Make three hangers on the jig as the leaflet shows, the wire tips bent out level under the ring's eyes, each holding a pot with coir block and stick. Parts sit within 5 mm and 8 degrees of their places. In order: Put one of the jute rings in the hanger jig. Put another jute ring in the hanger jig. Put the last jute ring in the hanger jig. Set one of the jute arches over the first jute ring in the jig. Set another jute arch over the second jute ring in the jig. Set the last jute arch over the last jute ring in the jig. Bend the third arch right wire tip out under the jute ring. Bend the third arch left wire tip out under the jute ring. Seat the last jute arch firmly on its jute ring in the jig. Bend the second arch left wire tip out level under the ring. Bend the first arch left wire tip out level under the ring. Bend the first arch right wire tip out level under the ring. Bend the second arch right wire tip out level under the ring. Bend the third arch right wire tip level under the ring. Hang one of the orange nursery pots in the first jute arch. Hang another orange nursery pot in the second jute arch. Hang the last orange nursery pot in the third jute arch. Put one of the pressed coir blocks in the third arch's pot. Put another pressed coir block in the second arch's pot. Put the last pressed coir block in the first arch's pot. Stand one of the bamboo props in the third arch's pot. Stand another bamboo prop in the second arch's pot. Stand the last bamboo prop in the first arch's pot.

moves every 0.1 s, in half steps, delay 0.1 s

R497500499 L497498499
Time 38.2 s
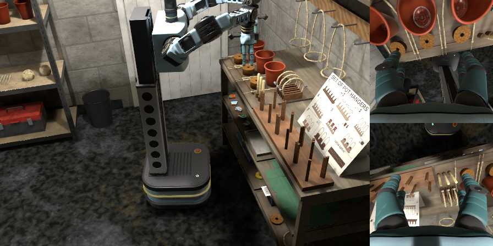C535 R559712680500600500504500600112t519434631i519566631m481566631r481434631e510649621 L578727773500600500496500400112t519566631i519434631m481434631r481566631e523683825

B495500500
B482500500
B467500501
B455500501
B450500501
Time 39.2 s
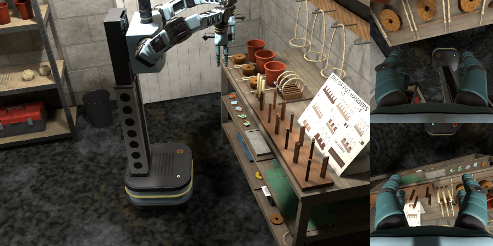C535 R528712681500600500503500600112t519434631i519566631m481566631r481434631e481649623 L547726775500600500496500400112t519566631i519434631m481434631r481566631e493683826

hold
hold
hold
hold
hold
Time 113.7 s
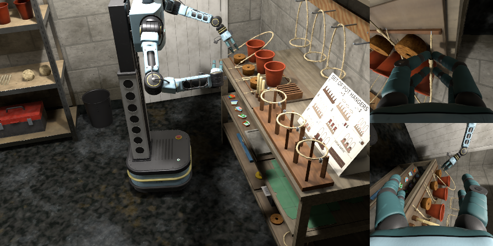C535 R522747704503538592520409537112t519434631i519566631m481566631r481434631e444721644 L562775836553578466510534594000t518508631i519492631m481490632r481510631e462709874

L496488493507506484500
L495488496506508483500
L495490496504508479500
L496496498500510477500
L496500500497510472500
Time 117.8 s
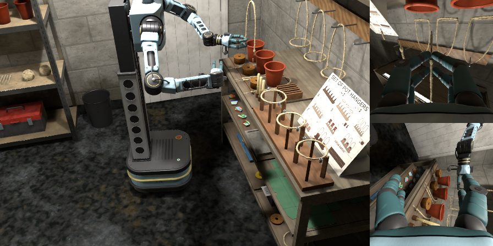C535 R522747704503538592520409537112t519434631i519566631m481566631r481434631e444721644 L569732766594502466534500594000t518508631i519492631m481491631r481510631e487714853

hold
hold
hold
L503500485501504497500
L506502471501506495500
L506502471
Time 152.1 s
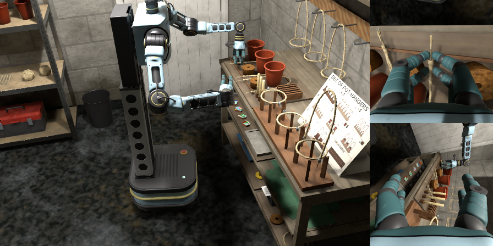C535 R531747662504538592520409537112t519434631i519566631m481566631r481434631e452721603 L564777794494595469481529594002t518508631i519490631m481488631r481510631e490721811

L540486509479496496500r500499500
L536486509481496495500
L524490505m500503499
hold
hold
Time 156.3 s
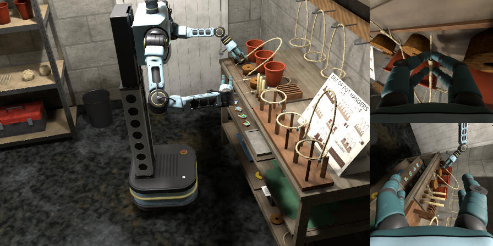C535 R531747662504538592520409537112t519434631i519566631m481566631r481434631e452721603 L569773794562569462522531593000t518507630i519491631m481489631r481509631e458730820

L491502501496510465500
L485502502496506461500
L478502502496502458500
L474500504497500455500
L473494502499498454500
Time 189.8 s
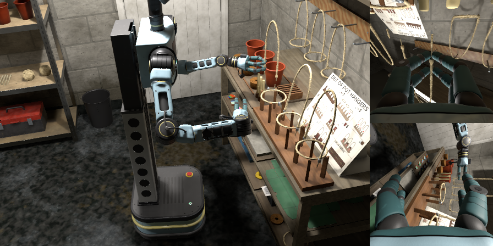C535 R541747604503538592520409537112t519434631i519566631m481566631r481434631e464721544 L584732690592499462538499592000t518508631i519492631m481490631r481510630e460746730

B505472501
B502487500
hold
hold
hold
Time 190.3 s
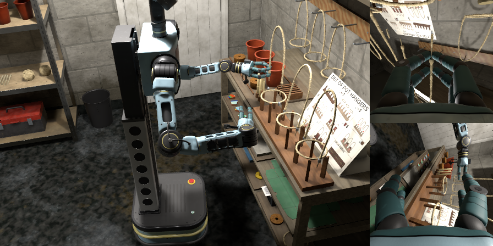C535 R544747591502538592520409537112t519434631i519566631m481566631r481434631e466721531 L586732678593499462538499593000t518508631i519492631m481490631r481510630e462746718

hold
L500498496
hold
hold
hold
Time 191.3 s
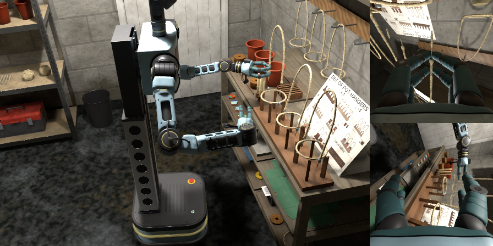C535 R544747592502538592520409537112t519434631i519566631m481566631r481434631e466721531 L586733678593499462538500593000t518508631i519492631m481490631r481510630e462746718

L500544500498502501500
L499532498
L498516501
hold
hold
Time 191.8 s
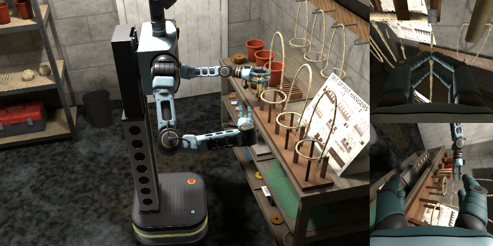C535 R544747592502538592520409537112t519434631i519566631m481566631r481434631e466721531 L586740678592499461539501592000t518508631i519492631m481490631r481510630e463745722

hold
L498504501
L498508501
L498510501
L498512501
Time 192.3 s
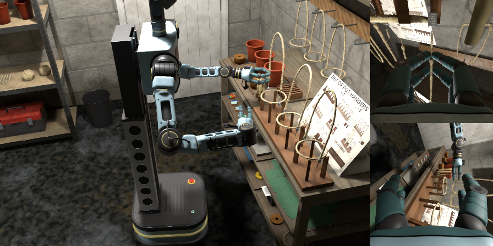C535 R544747592502538592520409537112t519434631i519566631m481566631r481434631e466721531 L586741678592499461539501592000t518508631i519492631m481490631r481510630e463745722

L498514501
L498514501
L498516501503500501500
L499516503
L498512501
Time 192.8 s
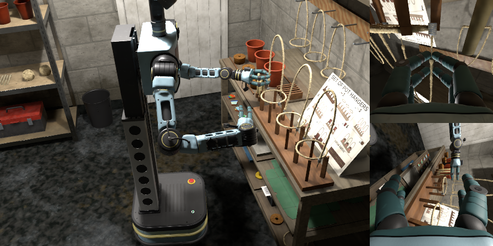C535 R544747592502538592520409537112t519434631i519566631m481566631r481434631e466721531 L586744678592499461539500592000t518508631i519492631m481490631r481510630e463744724

L498506501
hold
hold
hold
Lt500499500i500502499m500502500r500498500
Lt500501500i500501500m500499500r500501500
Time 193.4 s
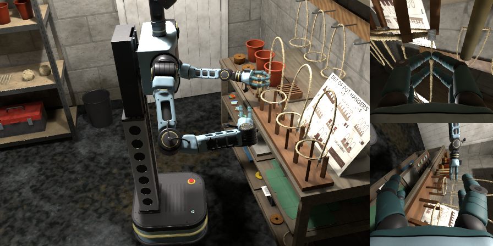C535 R544747592502538592520409537112t519434631i519566631m481566631r481434631e466721531 L586746678592500461539499592000t518508631i519492631m481490631r481510630e463744724

Lt500502500i500498500m500498500r500502500
hold
hold
Lr500499500
Lt500501500i500498500m500501500
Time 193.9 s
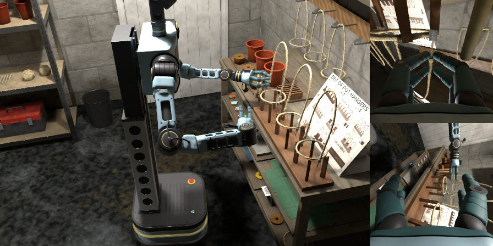C535 R544747592502538592520409537112t519434631i519566631m481566631r481434631e466721531 L586746678592500461539500592004t518510631i519490631m481488631r481512630e463744724

Lm500501500r500499500
Lm500500501
Lt500501500m500499500r500501500
hold
Lr500501501
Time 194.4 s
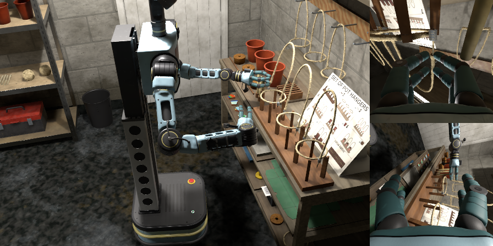C535 R544747592502538592520409537112t519434631i519566631m481566631r481434631e466721531 L586746678592500461539500592007t518512631i519488631m481488631r481511630e463744724

hold
hold
Lt500502500i500498500m500498500r500502500
hold
hold
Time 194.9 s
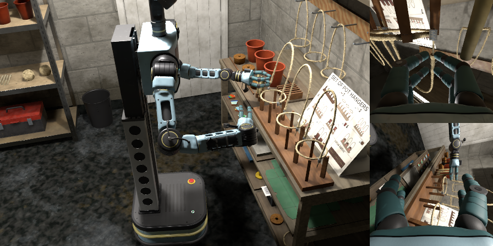C535 R544747592502538592520409537112t519434631i519566631m481566631r481434631e466721531 L586746678592500461539500592010t518513631i519487631m481487631r481513631e463744724

hold
hold
hold
hold
hold
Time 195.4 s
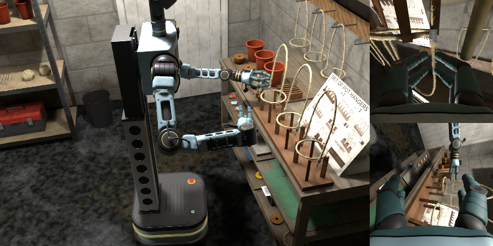C535 R544747592502538592520409537112t519434631i519566631m481566631r481434631e466721531 L586746678592500461539500592011t518514631i519486631m481486631r481514631e463744724

Lt500505500i500494500m500495500r500505500
hold
hold
Li500498500
hold
hold
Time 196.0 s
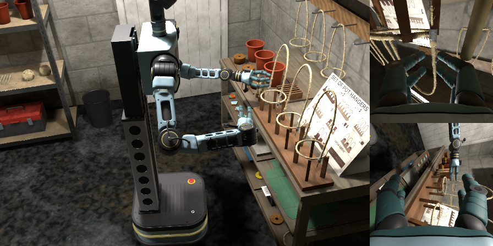C535 R544747592502538592520409537112t519434631i519566631m481566631r481434631e466721531 L586746678592500461539500592022t518519631i519481631m481481631r481519631e463744724

L487496505
L476494510
L464492514
L458492515
L446488515
L438486513
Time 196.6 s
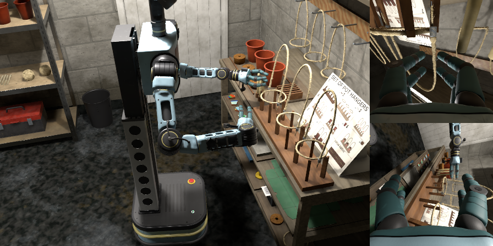C535 R544747592502538592520409537112t519434631i519566631m481566631r481434631e466721531 L581745680592500461539500592022t518519631i519481631m481481631r481519631e457743726

L437484511
L443486510
L462490506
hold
L492498502
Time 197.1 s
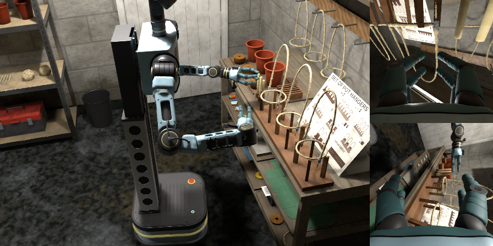C535 R544747592502538592520409537112t519434631i519566631m481566631r481434631e466721531 L570742682592500461539500592022t518519631i519481631m481481631r481519631e447741728

hold
hold
hold
B499498505
B496491519
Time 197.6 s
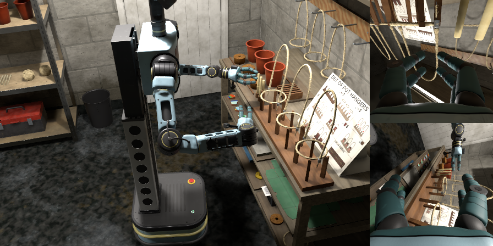C535 R544747592502538592520409537112t519434631i519566631m481566631r481434631e466721531 L570742682592500461539500592022t518519631i519481631m481481631r481519631e447741728

B493482536
L497498495502500499500 B491476547
B491476548
B493481538
L500500504 B496490520
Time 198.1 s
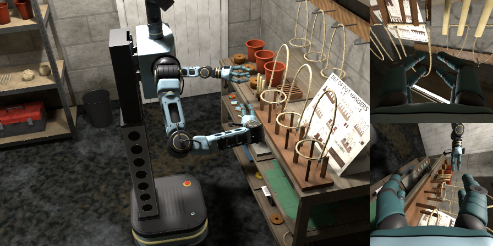C535 R546747595490538592514409539112t519434631i519566631m481566631r481434631e478721526 L560742688597500474526499597022t518519631i519481631m481481631r481519631e433741719

hold
hold
hold
hold
hold
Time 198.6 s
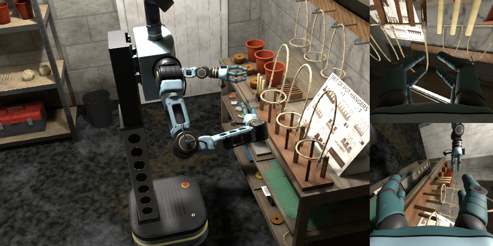C535 R547747597487539591513409540112t519434631i519566631m481566631r481434631e481721525 L558742691597500477523499597022t518519631i519481631m481481631r481519631e429741716

hold
L498500501
hold
hold
hold
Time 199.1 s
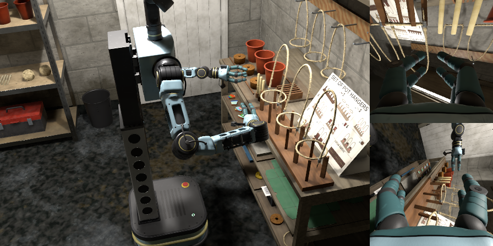C535 R547747597487538591513409540112t519434631i519566631m481566631r481434631e481721525 L558742690597500477523499597022t518519631i519481631m481481631r481519631e429741716

R492520498491494493500t500508500i500492500m500492500r500508500 L500486484491508501500t500499500i500502499m500502500r500498499
R485544497485486486500t500512500i500488500m500488500r500512500 L500474465480516502500t500496499i500508498m500507498r500493498
R478574494473476479500t500511500i500489500m500489500r500511500 L503456442468526505500t500499500i500503499m500502499r500497499
R473594493468470473500t500511500i500489500m500489500r500511500 L506446427460532507500i500499501m500499501r500501501
R468610489460462468500t500511500i500489500m500489500r500511500 L504438412453540511500m500497501
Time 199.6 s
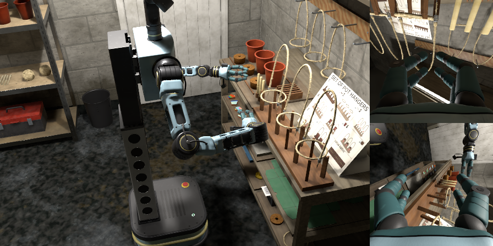C535 R544757596482550585499414551089t519448631i519553632m481553631r481447631e482721525 L559736682594498466534514593016t518517631i519485630m481484630r481515630e433740720

R465618488457456463500t500511500i500489500m500489500r500511500 L498434402452546517500
R468618484456452461500t500511500i500489500m500489500r500511500 L487438396451550524500e567480555
R471612482455450459500t500511500i500489500m500489500r500511500 L479444397454552532500i500499500r500501500
R475604477455448459500t500504500i500490500m500490500r500510500 L472456401459550540500
R480594477457444458500t500505500i500496500m500496500r500504500 L469468407466548548500
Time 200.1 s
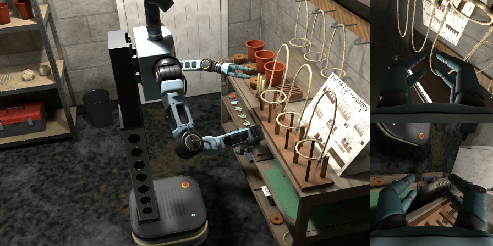C535 R539780593476575561463435566059t519464631i519539632m481539632r481461632e484722526 L557726663581497441553546571019t518517631i519482631m481482631r481518631e443738727

R487584478458442460500i500496500m500496500r500504500 L471486419472542556500
R492576479458442460500t500507498i500491498m500491498r500509498 L477500433478536562500
R499566479461442461500t500501499i500499499m500499499r500501499 L489518453487526568500
R505556481461442461500t500499500i500500499m500500499r500500499 L502530471492514572500
R513548483462440462500i500502501m500502501r500498501 L518538494497502574500
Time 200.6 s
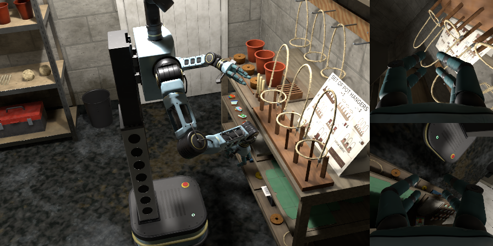C535 R537798587484596523420473554048t519468631i519532631m481532631r481468631e488724529 L553726647560517422538580547019t518517631i519482631m481482631r481518631e456739726

R520540486463440461500 L531540514500490574500
R523532491464438463500 L545538534502478571500
R528524497464438463500 L553534547503468568500
R532516502462438462500 L554526556502462559500
R536510506462438462500 L552518557502462550500
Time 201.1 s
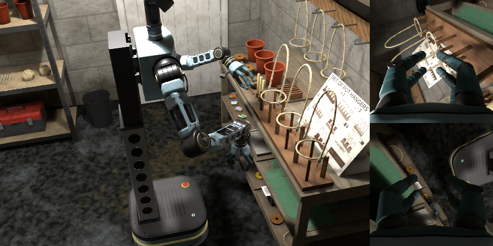C535 R543805584506600495402507516050t519467631i519533632m481533632r481467632e492726533 L562735653555546430489587549019t518517631i519482631m481482631r481518631e468737723

R540502513462440462500 L544512551502466538500
R543496519463440464500 L533508541501474530500
R545490525463440464500 L520504526501482518500
R545484529462440462500
R545476536463440461500
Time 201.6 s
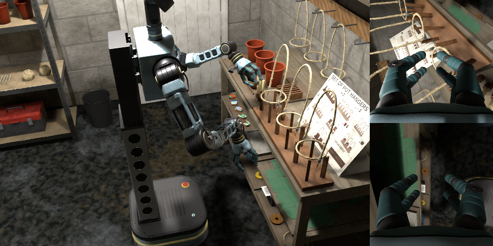C535 R552805587533592479408528474050t519467631i519533632m481533632r481467632e495728537 L569737661555557440464582545019t518517631i519482631m481482631r481518631e473735722

R544472544463440461500 L498500501
R544468551461440461500
R542464556461440461500
R539458563460442459500
R535456568462442460500
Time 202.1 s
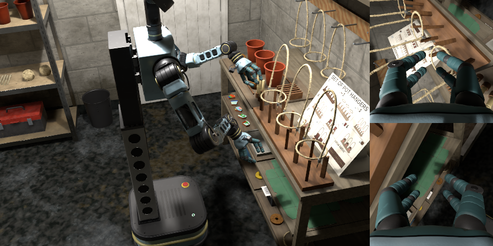C535 R562799596566572477437535431050t519467631i519533632m481533632r481467632e499730542 L569737661556558441463581545019t518517631i519482631m481482631r481518631e474735722

R531452572461444458500
R526452575461444458500
R518450582460446456500
R513448585461446453500
R509446590461446453500
